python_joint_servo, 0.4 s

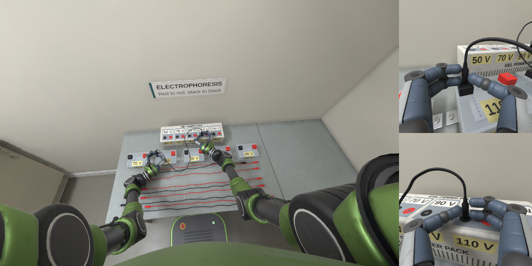R joints -6 8 51 114 -53 -43, 647 -70 946, 98 21 2, 20 -98 7, 10, tips 0 -14 126, 12 14 130, -12 13 130. L joints 25 2 50 94 -81 -42, 548 220 905, 97 -26 1, -26 -96 -7, 10, tips 0 13 126, 12 -15 131, -12 -13 130. Torso joints 781. Base. Camera 103 -6 1774, 55 -5 -84, -9 -100 0
right.servo_j([-0.096, 0.139, 0.888, 1.998, -0.917, -0.743])
right.gripper.move(0.010)
right.move_thumb(0.000, -0.014, 0.126)
right.move_index(0.012, 0.014, 0.130)
right.move_middle(-0.012, 0.013, 0.130)
left.servo_j([0.435, 0.036, 0.871, 1.646, -1.408, -0.730])
left.gripper.move(0.010)
left.move_thumb(0.000, 0.013, 0.126)
left.move_index(0.012, -0.015, 0.131)
left.move_middle(-0.012, -0.013, 0.130)
torso.move(0.781)
base.move(0.000, 0.000, 0.000)

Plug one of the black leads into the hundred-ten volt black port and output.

right.servo_j([-0.095, 0.136, 0.893, 1.996, -0.917, -0.741])
right.gripper.move(0.016)
right.move_thumb(0.000, -0.017, 0.130)
right.move_index(0.012, 0.016, 0.131)
right.move_middle(-0.012, 0.016, 0.130)
left.servo_j([0.435, 0.038, 0.864, 1.647, -1.408, -0.735])
left.gripper.move(0.011)
left.move_middle(-0.012, -0.016, 0.130)
